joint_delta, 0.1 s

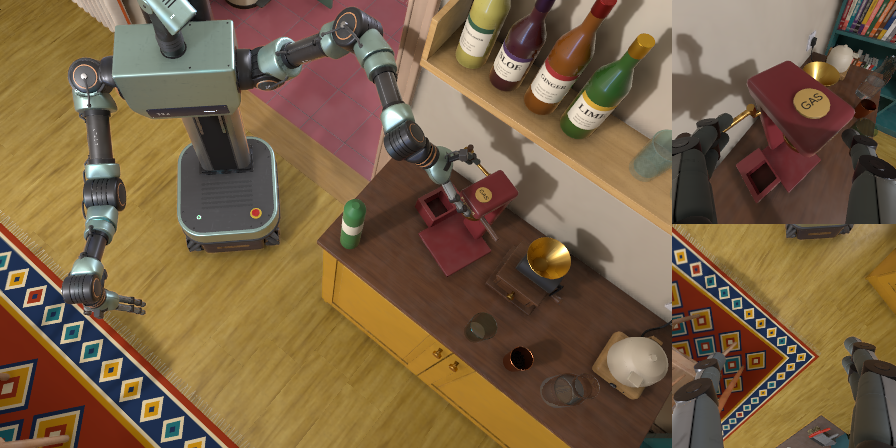R joints 58 0 58 0 -116 -90, 658 -236 840, 0 0 -100, 0 100 0, 126, tips 0 -75 146, 12 74 147, -12 74 147. L joints -11 133 78 -95 69 -15, 504 718 1182, 21 75 -63, 96 -28 -1, 123, tips 0 74 145, 12 -63 147, -12 -70 147. Torso joints 564. Camera 1045 301 2383, -36 6 -93, 9 100 3

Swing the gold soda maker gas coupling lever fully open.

R499500501500500500500 L480543440559500463497t500507497i500511500m500512500
